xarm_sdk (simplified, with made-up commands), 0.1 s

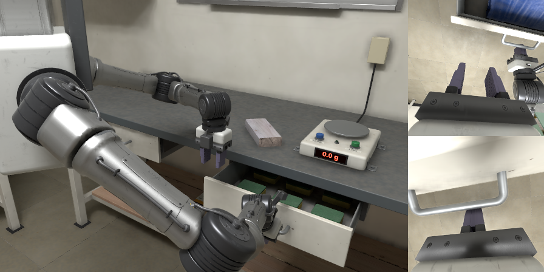R 550 -201 35, 41 28 -87, 56 -83 0, 0. L 440 -45 233, 0 0 -100, 56 -83 0, 42. Base. Camera 82 -866 700, 34 85 -40, 93 -37 1
right.set_servo_cartesian([550.1, -200.7, 35.5, -179.9, -29.7, 34.1])
right.set_gripper_position(0)
left.set_servo_cartesian([440.0, -44.6, 232.7, 179.8, 0.2, 34.2])
left.set_gripper_position(378)
base.move(0.0, 0.0, 0.0)

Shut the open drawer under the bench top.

right.set_servo_cartesian([593.7, -171.6, 37.0, -180.0, -30.0, 34.0])
left.set_servo_cartesian([441.6, -43.3, 233.3, 179.8, 0.1, 34.2])
base.move(-0.1, -0.1, 0.0)
